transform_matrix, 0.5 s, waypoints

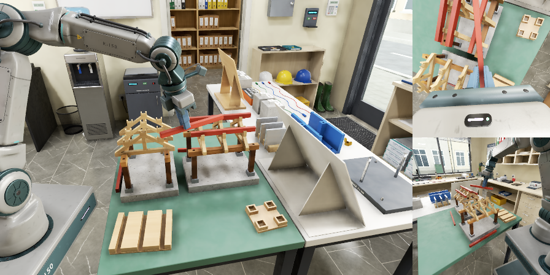R 492 248 290, 14 23 -96, 63 -77 -10, 11. Base. Camera 606 -452 637, -6 87 -49, 100 7 0
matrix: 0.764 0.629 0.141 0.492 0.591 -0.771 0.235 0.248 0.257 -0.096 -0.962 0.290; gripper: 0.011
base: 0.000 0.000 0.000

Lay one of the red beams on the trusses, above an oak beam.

matrix: 0.301 0.953 0.025 0.433 0.919 -0.297 0.259 0.280 0.254 -0.055 -0.966 0.311; gripper: 0.000
